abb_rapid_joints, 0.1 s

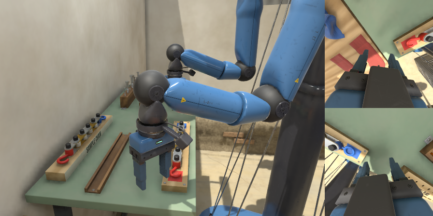R joints -1 -11 122 0 -111 -30, 355 -211 86, 0 0 -100, 52 -85 0, 60. L joints 12 11 98 0 -109 -70, 489 301 89, -1 -1 -100, -85 -53 1, 60. Torso joints 779. Base. Camera 522 777 452, -11 -93 -36, -99 11 1
T_ROB_R: MoveAbsJ [-1.0,-11.2,122.2,-0.1,-111.1,-30.4], vmax, fine, tool0;
T_ROB_R: g_MoveTo 59.9;
T_ROB_L: MoveAbsJ [12.0,11.3,97.6,0.4,-109.5,-69.8], vmax, fine, tool0;
T_ROB_L: g_MoveTo 59.9;
Set_torso [778.8];
Set_base [0.0,0.0,0.0];

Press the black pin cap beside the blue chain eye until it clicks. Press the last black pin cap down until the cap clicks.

T_ROB_R: MoveAbsJ [-0.9,-11.3,122.3,-0.1,-111.0,-30.5], vmax, fine, tool0;
T_ROB_L: MoveAbsJ [13.3,12.2,96.0,0.1,-108.3,-72.0], vmax, fine, tool0;
Set_base [-0.1,0.0,0.0];
